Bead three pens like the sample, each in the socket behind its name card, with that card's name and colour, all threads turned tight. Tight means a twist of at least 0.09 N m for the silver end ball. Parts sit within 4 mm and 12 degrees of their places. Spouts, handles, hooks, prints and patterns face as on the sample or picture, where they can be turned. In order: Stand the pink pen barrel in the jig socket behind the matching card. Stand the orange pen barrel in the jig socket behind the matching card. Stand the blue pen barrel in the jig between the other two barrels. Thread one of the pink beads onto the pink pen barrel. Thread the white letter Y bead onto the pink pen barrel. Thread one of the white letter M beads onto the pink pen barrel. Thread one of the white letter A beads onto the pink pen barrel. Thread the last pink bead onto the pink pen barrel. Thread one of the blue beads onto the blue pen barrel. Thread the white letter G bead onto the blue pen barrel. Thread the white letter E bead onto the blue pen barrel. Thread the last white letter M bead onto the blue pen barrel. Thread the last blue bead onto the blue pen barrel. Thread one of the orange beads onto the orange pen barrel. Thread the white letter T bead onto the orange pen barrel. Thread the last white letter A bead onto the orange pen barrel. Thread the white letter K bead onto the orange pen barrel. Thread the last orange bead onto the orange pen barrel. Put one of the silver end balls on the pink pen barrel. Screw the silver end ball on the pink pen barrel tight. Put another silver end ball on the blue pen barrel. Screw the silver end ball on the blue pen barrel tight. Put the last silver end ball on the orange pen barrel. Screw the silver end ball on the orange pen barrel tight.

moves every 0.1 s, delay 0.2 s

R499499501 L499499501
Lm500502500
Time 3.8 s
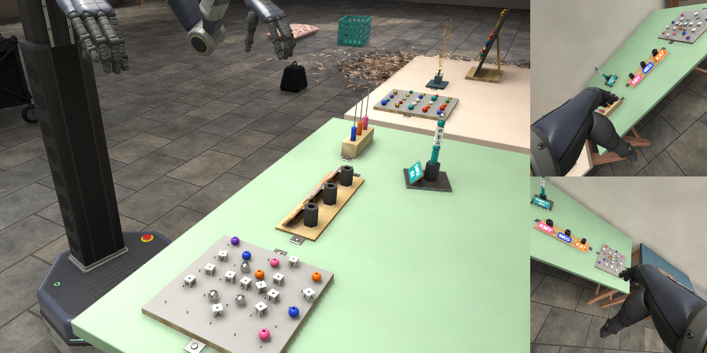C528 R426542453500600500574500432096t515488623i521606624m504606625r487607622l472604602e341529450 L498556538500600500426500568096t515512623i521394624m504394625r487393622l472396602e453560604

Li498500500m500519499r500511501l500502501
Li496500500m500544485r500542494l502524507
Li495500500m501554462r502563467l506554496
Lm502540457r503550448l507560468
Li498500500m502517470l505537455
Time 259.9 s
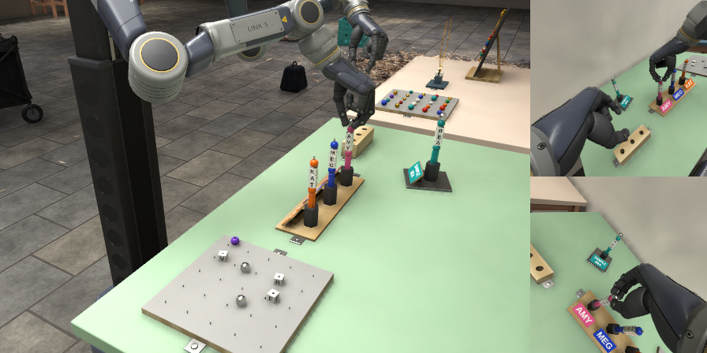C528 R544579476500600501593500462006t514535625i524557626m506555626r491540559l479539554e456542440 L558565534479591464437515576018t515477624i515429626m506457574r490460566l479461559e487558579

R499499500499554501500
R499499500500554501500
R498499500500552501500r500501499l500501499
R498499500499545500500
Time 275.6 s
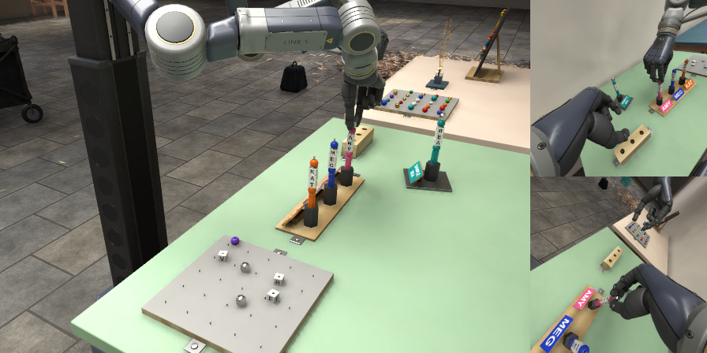C528 R544579475500600499546501589007t515534625i524554625m506559626r490540566l479539560e463531434 L558565534479591464437515576018t515477624i515429626m506457574r490460566l479461559e487558579

R499499500500549500500i499497499m500493497r500500497l501500497
R499499500500549500500r500500497l501501497
R499499500500550500500r500500497
R499499500500552500500
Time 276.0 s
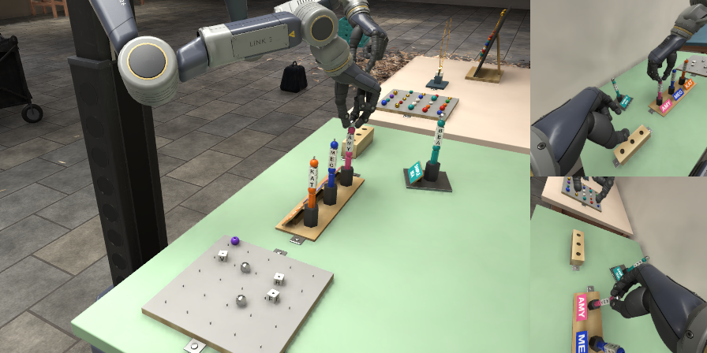C528 R544579476500600500593500536005t515536625i523554625m506558626r490540562l479539556e450542435 L558565534479591464437515576018t515477624i515429626m506457574r490460566l479461559e487558579

R499499500499553500500r500500497l500500498
R500499500499553500500
R500500500499554500500
R500499500499554500500r499501498l500501499
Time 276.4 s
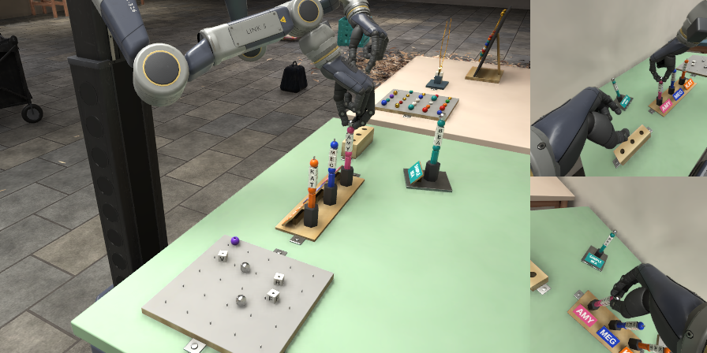C528 R544579476500600501588500452005t515536625i523554625m506558626r491540558l479540553e455546449 L558565534479591464437515576018t515477624i515429626m506457574r490460566l479461559e487558579

R499499500500554500500
R499499499500553500500e536471536
R498499500500548500500r500502499l500501499
R498499500500540500500
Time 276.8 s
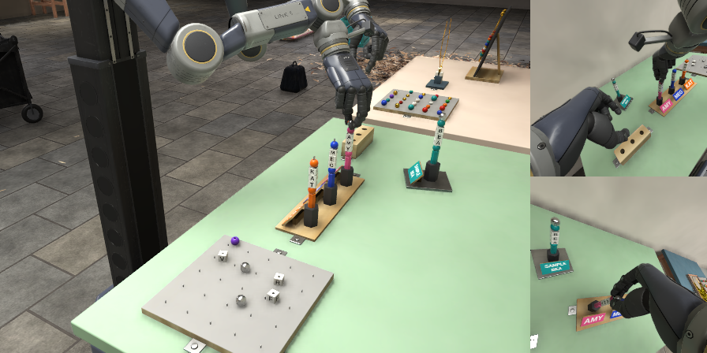C528 R545579476500600500526500403005t515536625i523554625m506558626r490541557l479541552e469538464 L558565534479591464437515576018t515477624i515429626m506457574r490460566l479461559e487558579

R498499500500527500500
R498499499500512500500
Rt500507498i500499500m500494498
R498499499r500500501l500500501
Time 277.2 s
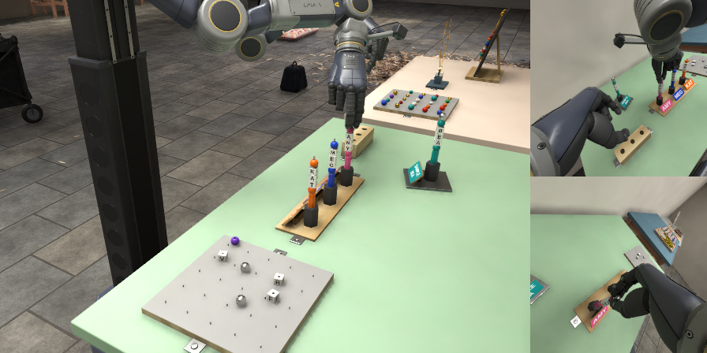C528 R545579476500600500485500401005t515536625i523554625m506558626r490542556l478542551e476530473 L559565534479591464437515576018t515477624i515429626m506457574r490460566l479461559e487558579

Ri500499499
R499499500500499500500t500504499m500497499
R499499500500498500500t500501500i499500500m499500500r500500499l500500499
R498499500500492500500t500499500i500502501m500501500
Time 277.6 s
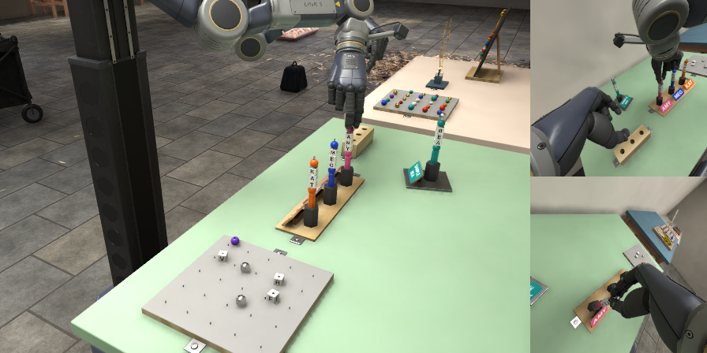C528 R544579476500600500485500401006t515535625i524554625m507558626r490542557l478542552e476529473 L558565534479591464437515576018t515477624i515429626m506457574r490460566l479461559e487558579

R498500499500481500500t500497499i500503500m500503499
R498500499500470500500t500496500i500504500m500504500
R498499499500460500500t500493500i500510500m500507500r500499502l500500501
R498499499500454500500t500496500i500508500m500504500r500499506l501497503e473524465
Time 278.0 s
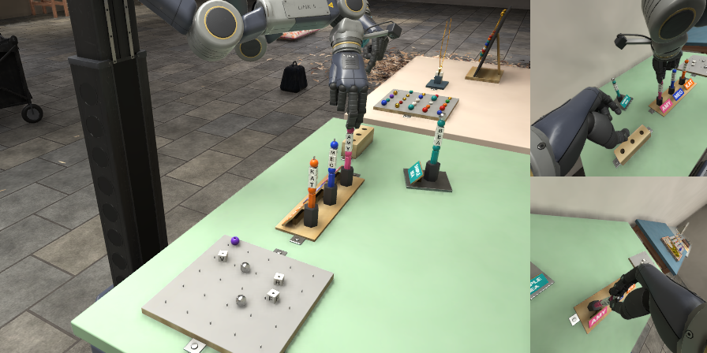C528 R545579476500600500505500400011t515533625i523556626m507561626r490542556l478542551e474532470 L558565534479591464437515576018t515477624i515429626m506457574r490460566l479461559e487558579

R498500500500453500500m500501499r500500505l501499504
R498500500500453500500i500501500r500499503l501498504
R498499500500453500500t500501500r500500502l501500505
R498499500501452500500r500500502e474509472
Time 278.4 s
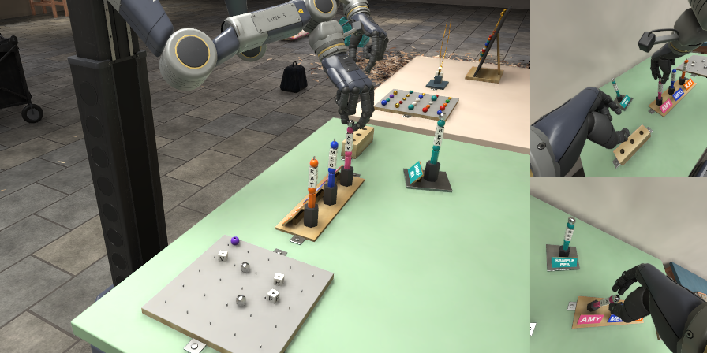C528 R544579476499600500566500425022t515528625i523565626m507565626r490541561l478540554e462543456 L558565533479591464437515576018t515477624i515429626m506457574r490460566l479461559e487558579

R498499499501452500500r500500503l500500503
R498499498500453500500
R499500499500453500500r500500502
R499499499500452500500r500499502
